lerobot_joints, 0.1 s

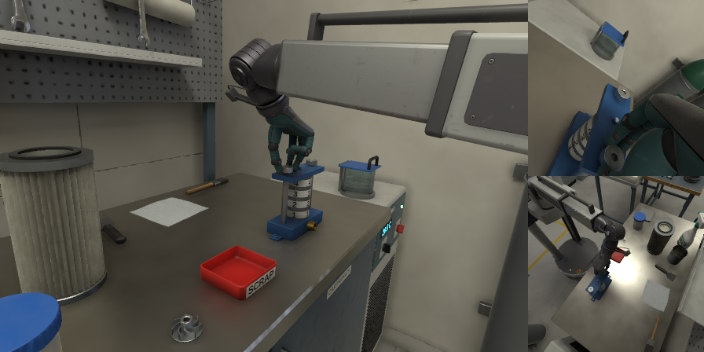R joints 6 96 207 -37 -95 87, 729 -184 164, -1 1 -100, -12 -99 -1, 20, tips 16 31 121, 23 65 122, 6 66 122, -9 31 77, -18 32 69. Torso joints 694. Base. Camera 330 340 319, 64 -72 -26, -74 -67 4
{"j1.pos": 6.3, "j2.pos": 96.0, "j3.pos": 206.7, "j4.pos": -36.5, "j5.pos": -95.5, "j6.pos": 86.7, "grip.pos": 22, "thumb_x.pos": 15.9, "thumb_y.pos": 30.5, "thumb_z.pos": 121.3, "index_x.pos": 23.5, "index_y.pos": 65.2, "index_z.pos": 122.5, "middle_x.pos": 6.3, "middle_y.pos": 66.4, "middle_z.pos": 122.1, "ring_x.pos": -8.7, "ring_y.pos": 31.1, "ring_z.pos": 76.6, "little_x.pos": -18.1, "little_y.pos": 32.1, "little_z.pos": 68.7, "t1.pos": 694.5, "forward.pos": 0.0, "left.pos": 0.0, "turn_left.pos": 0.0}

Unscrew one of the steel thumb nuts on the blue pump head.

{"j1.pos": 8.0, "j2.pos": 96.4, "j3.pos": 155.0, "j4.pos": -31.9, "j5.pos": -78.7, "j6.pos": 61.7, "grip.pos": 5, "thumb_x.pos": 17.4, "thumb_y.pos": 51.5, "thumb_z.pos": 112.5, "index_x.pos": 22.4, "index_y.pos": 55.0, "index_z.pos": 119.8, "middle_x.pos": 5.9, "middle_y.pos": 56.0, "middle_z.pos": 118.5, "ring_x.pos": -8.7, "ring_y.pos": 30.1, "ring_z.pos": 72.7, "little_x.pos": -16.1, "little_y.pos": 31.1, "little_z.pos": 64.7, "t1.pos": 694.5, "forward.pos": -0.2, "left.pos": 0.0, "turn_left.pos": 0.0}
